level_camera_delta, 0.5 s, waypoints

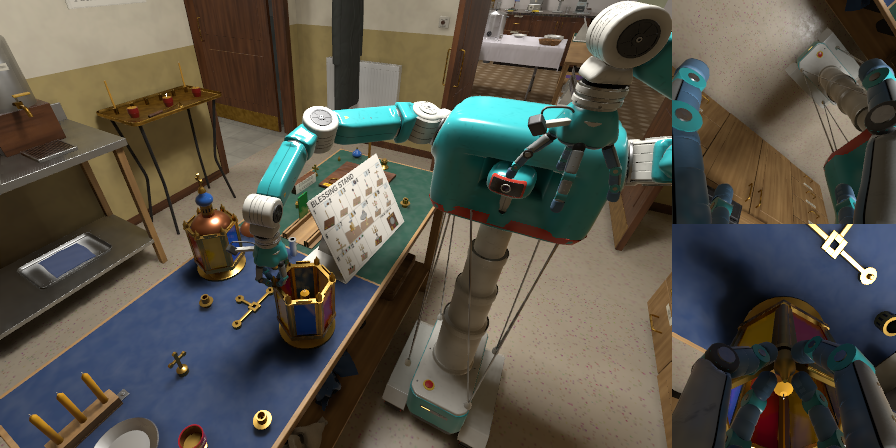R -163 645 627, 0 100 1, 64 0 77, 20, tips 0 -16 124, 17 0 124, 0 18 123, -17 0 123. L 360 286 488, 0 100 0, -87 0 50, 126, tips 0 73 123, 73 0 123, 0 -73 123, -73 0 123. Base. Camera 1645, 0 60 80, 100 1 0

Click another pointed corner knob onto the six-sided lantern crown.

R500500500500500500480t500510497i488500496m500490497r511500496 L500500500 B500500500
